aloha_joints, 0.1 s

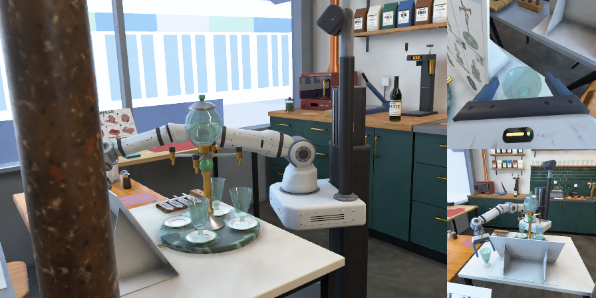R joints -1 70 32 52 67 -88, 872 176 117, 24 73 -64, 95 -31 0, 100. Torso joints 399. Base. Camera 496 1560 557, -8 -98 -20, -99 9 -5
[-0.018, 1.230, 0.566, 0.901, 1.174, -1.538, 0.91, 0.399, 0.000, 0.000, 0.000]

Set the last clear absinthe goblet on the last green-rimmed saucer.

[-0.018, 1.233, 0.562, 0.901, 1.173, -1.537, 0.91, 0.399, 0.000, 0.000, 0.000]
